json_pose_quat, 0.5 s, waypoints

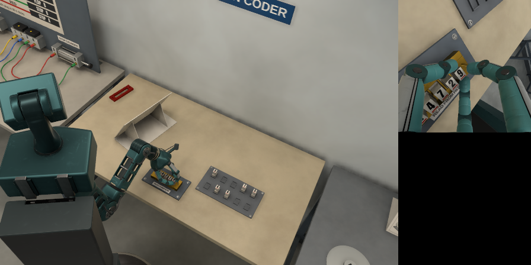R 299 -333 54, -40 -52 -76, -92 23 33, 19, tips 0 -21 152, 11 6 149, -17 10 152. Base. Camera -526 -262 1343, 64 -12 -76, -11 -99 7
{"arm": {"position": [0.299, -0.333, 0.054], "rotation": [0.343, 0.616, -0.706, 0.067], "gripper": 0.019, "thumb": [0.000, -0.021, 0.152], "index": [0.011, 0.006, 0.149], "middle": [-0.017, 0.010, 0.152]}, "base": [0.000, 0.000, 0.000]}

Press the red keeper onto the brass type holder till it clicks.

{"arm": {"position": [0.322, -0.335, 0.112], "rotation": [0.342, 0.620, -0.703, 0.070], "gripper": 0.072, "thumb": [0.000, -0.046, 0.152], "index": [0.039, 0.023, 0.152], "middle": [-0.040, 0.022, 0.152]}}
